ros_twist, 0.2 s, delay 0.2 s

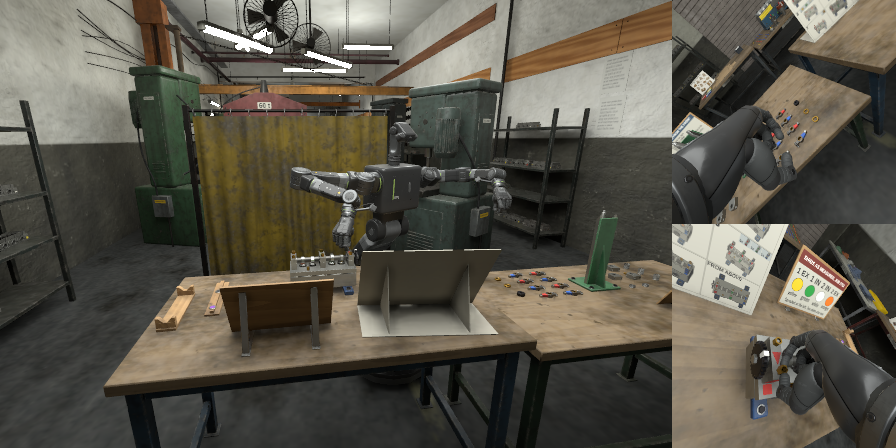R 284 -512 140, 1 0 -100, 57 -82 0, 1, tips 14 35 106, 22 56 108, 7 45 70, -10 41 62, -22 41 56. L 412 360 204, 5 -5 -100, -77 63 -7, 12, tips 17 -28 107, 18 -66 108, 6 -43 74, -10 -40 66, -22 -39 60. Base. Camera 1312 -1233 590, -81 53 -26, 55 84 -1

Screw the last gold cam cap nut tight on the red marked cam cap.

right_twist: {linear: {x: 0.000, y: 0.000, z: 0.000}, angular: {x: 0.00, y: 0.00, z: 0.00}}
right_gripper: {position: 0.000}
right_thumb: {thumb_x: -0.001, thumb_y: -0.045, thumb_z: 0.020}
right_index: {index_x: -0.007, index_y: 0.037, index_z: 0.019}
right_middle: {middle_x: 0.000, middle_y: 0.000, middle_z: 0.000}
right_ring: {ring_x: 0.000, ring_y: 0.000, ring_z: 0.000}
right_little: {little_x: 0.000, little_y: 0.000, little_z: 0.000}
left_twist: {linear: {x: 0.000, y: 0.000, z: 0.000}, angular: {x: 0.00, y: 0.00, z: 0.00}}
left_gripper: {position: 0.012}
left_thumb: {thumb_x: 0.000, thumb_y: 0.000, thumb_z: 0.000}
left_index: {index_x: 0.000, index_y: 0.000, index_z: 0.000}
left_middle: {middle_x: 0.000, middle_y: 0.000, middle_z: 0.000}
left_ring: {ring_x: 0.000, ring_y: 0.000, ring_z: 0.000}
left_little: {little_x: 0.000, little_y: 0.000, little_z: 0.000}
cmd_vel: {linear: {x: 0.000, y: 0.000}, angular: {z: 0.00}}
